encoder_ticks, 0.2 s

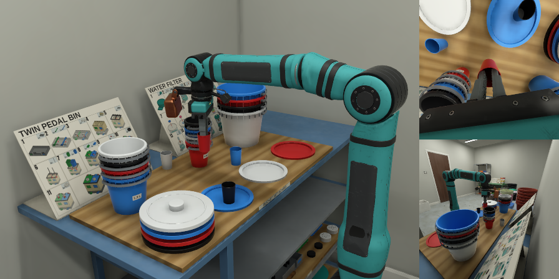R joints 4 -5 100 0 85 -28, 600 -38 191, 0 0 -100, -40 92 0, 12. Camera -248 1043 722, 56 -74 -37, -80 -59 -4
2095,1986,3187,2049,3016,1733,12

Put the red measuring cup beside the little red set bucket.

2118,2012,3080,2049,3098,1699,15
